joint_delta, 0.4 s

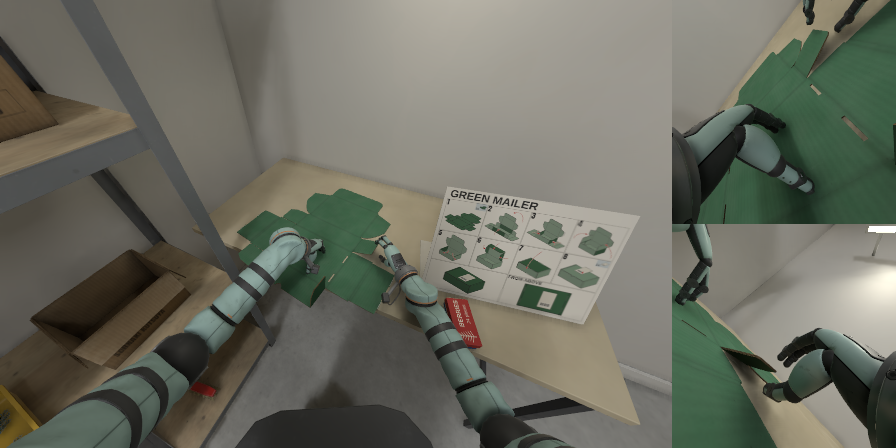R joints 13 11 -9 83 -74 6 83, 581 -173 37, 75 22 -62, 59 17 79, 36, tips 13 15 104, 18 64 105, 4 63 106. L joints 42 12 -30 75 42 -72 29, 566 37 13, 2 -1 -100, -87 49 -2, 79, tips 11 7 104, 17 -84 106, 2 -86 104. Torso joints 262. Base. Head -3 39. Camera 130 -4 612, 71 -4 -71, -5 -100 1

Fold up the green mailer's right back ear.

R541418576437490586379499t500500500i500500500m500500500 L502498497484504507492498t502499500i500500500m502501501 B500500500
